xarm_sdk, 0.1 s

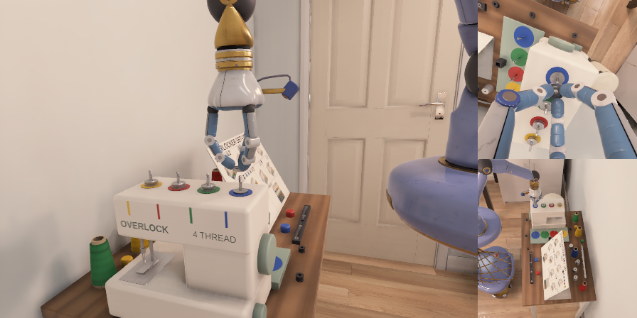R 484 184 297, 0 0 -100, 18 98 0, 11, tips 0 -14 146, 12 6 146, -11 7 145. Base. Camera 318 642 414, 33 -92 -23, -94 -33 -4
arm.set_servo_cartesian([484.2, 183.7, 297.0, -179.8, 0.0, 169.6])
arm.set_gripper_position(67)
arm.move_thumb(0.0, -14.2, 145.5)
arm.move_index(12.0, 5.8, 145.6)
arm.move_middle(-11.3, 6.9, 144.8)
base.move(0.0, 0.0, 0.0)

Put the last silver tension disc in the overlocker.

arm.set_servo_cartesian([484.1, 184.7, 294.8, -179.2, -0.4, 169.6])
arm.set_gripper_position(0)
arm.move_thumb(0.0, -10.0, 143.2)
arm.move_index(4.7, 2.4, 141.7)
arm.move_middle(-5.1, 3.3, 141.2)
base.move(-0.1, 0.2, 0.0)
